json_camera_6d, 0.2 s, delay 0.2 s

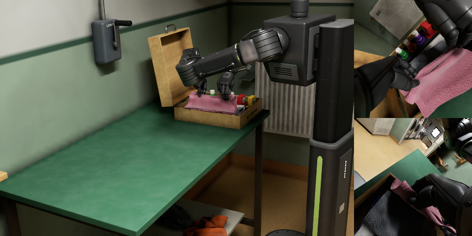R 228 -90 2026, -1 97 25, -49 22 -84, 2, tips 13 35 102, 20 51 104, 5 49 105, -9 36 47, -18 35 42. L 109 -108 2092, -8 99 13, -49 8 -87, 4, tips 14 -32 104, 20 -49 105, 5 -49 105, -8 -36 47, -18 -35 43. Base. Camera 1532, -4 -94 -33
{"right": {"position": [0.228, -0.090, 2.026], "rotation": [0.871, 0.132, -0.473, -0.491, 0.218, -0.843], "gripper": 0.002, "thumb": [0.013, 0.035, 0.102], "index": [0.020, 0.051, 0.104], "middle": [0.005, 0.049, 0.105], "ring": [-0.009, 0.036, 0.047], "little": [-0.018, 0.035, 0.042]}, "left": {"position": [0.109, -0.108, 2.092], "rotation": [0.871, 0.131, -0.474, -0.486, 0.080, -0.870], "gripper": 0.004, "thumb": [0.014, -0.032, 0.104], "index": [0.020, -0.049, 0.105], "middle": [0.005, -0.049, 0.105], "ring": [-0.008, -0.036, 0.047], "little": [-0.018, -0.035, 0.043]}, "base": [0.000, 0.000, 0.000]}

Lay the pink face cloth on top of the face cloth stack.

{"right": {"position": [0.231, -0.095, 2.032], "rotation": [0.871, 0.130, -0.474, -0.491, 0.220, -0.843], "gripper": 0.000, "thumb": [0.014, 0.042, 0.100], "index": [0.019, 0.046, 0.103], "middle": [0.005, 0.043, 0.102], "ring": [-0.009, 0.036, 0.046], "little": [-0.018, 0.034, 0.043]}, "left": {"position": [0.113, -0.113, 2.098], "rotation": [0.871, 0.129, -0.475, -0.486, 0.071, -0.871], "gripper": 0.000, "thumb": [0.014, -0.046, 0.099], "index": [0.019, -0.043, 0.103], "middle": [0.005, -0.043, 0.102], "ring": [-0.009, -0.036, 0.047], "little": [-0.018, -0.034, 0.043]}, "base": [0.000, 0.000, 0.000]}
